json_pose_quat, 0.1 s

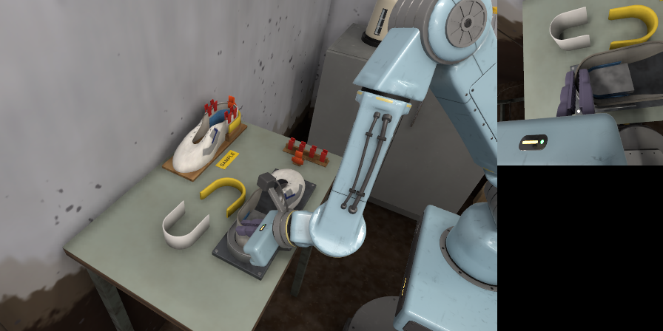R 509 256 98, 84 -1 -54, -2 -100 -1, 6. Camera 322 631 638, 33 -66 -67, -87 -49 5
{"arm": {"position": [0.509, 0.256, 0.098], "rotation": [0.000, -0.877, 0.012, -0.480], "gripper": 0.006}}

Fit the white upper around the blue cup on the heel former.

{"arm": {"position": [0.509, 0.256, 0.085], "rotation": [-0.001, -0.877, 0.012, -0.480], "gripper": 0.000}}
